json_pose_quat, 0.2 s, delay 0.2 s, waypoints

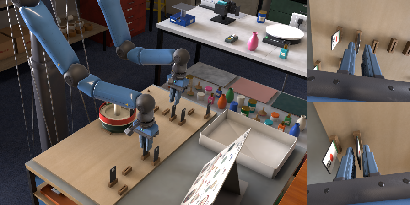R 612 -99 75, -1 10 -99, -100 -1 1, 18. L 541 209 121, 0 -10 -99, -100 0 0, 18. Base. Camera 1314 -1081 1066, -48 69 -54, 80 60 6
{"right": {"position": [0.612, -0.099, 0.075], "rotation": [0.034, -0.709, 0.704, 0.038], "gripper": 0.018}, "left": {"position": [0.541, 0.209, 0.121], "rotation": [0.034, 0.706, -0.706, 0.038], "gripper": 0.018}, "base": [0.000, 0.000, 0.000]}

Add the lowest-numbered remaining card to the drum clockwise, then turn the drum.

{"right": {"position": [0.611, -0.099, 0.070], "rotation": [0.035, -0.706, 0.707, 0.036], "gripper": 0.000}, "left": {"position": [0.540, 0.209, 0.122], "rotation": [0.035, 0.708, -0.704, 0.038]}, "base": [0.001, 0.000, 0.000]}
